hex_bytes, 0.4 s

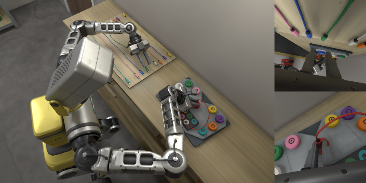R 274 873 456, 74 66 14, 20 -1 -98, 11. L 40 867 700, 41 55 -73, 87 -1 49, 24. Base. Camera 928, -1 86 51, 100 1 0

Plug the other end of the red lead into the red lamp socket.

91780E7087FE7FF7F1C41800800800800800800C8F800800800
